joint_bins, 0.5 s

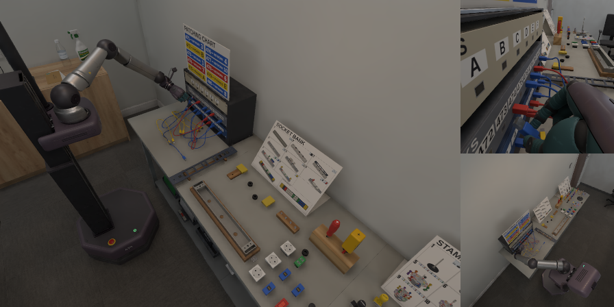R joints -39 75 -26 65 132 -55 -12, 708 88 944, 60 -23 -76, -6 -97 24, 2, tips 17 35 124, 17 59 125, 6 45 63, -10 43 56, -22 41 51. Torso joints 802. Base. Camera 134 -1226 1842, 41 58 -70, 83 -55 2

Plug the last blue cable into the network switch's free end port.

128 128 128 128 128 128 128 0 128 128 128 128 128 128 128 128 128 128 128 128 128 128 128 128 128 128 128
